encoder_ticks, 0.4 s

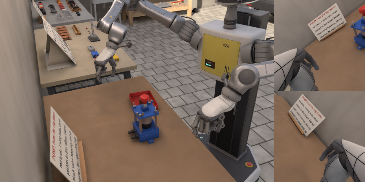R joints 118 77 -116 99 -88 48 -134, 649 -290 172, 0 0 -100, 100 0 0, 42, tips 12 11 130, 16 90 131, 7 47 80, -11 44 71. L joints 106 85 -102 117 85 -45 39, 651 308 173, 0 0 -100, -94 35 0, 41, tips 12 -11 130, 16 -90 131, 7 -47 80, -11 -43 71. Torso joints 615. Camera 1304 718 785, -55 -66 -51, -75 66 -5
3394,2928,730,3171,1041,2595,521,42,12,11,130,16,90,131,7,47,80,-11,44,71,3256,3010,882,3382,3014,1538,2494,41,12,-11,130,16,-90,131,7,-47,80,-11,-43,71,615

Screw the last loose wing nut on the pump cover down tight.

done
